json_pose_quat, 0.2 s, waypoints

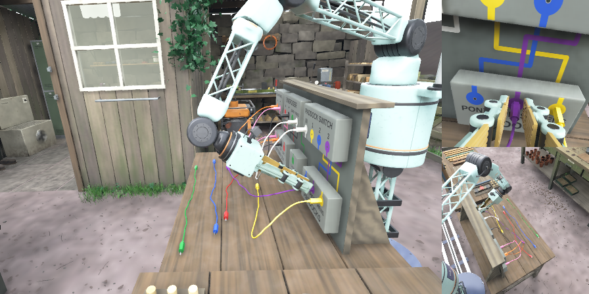R 535 448 141, -87 0 -50, 0 100 0, 24. Camera 757 1141 494, 2 -95 -32, -100 -1 -4
{"arm": {"position": [0.535, 0.448, 0.141], "rotation": [0.499, 0.001, -0.866, 0.002], "gripper": 0.024}}

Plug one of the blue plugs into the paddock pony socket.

{"arm": {"position": [0.541, 0.448, 0.144], "gripper": 0.044}}
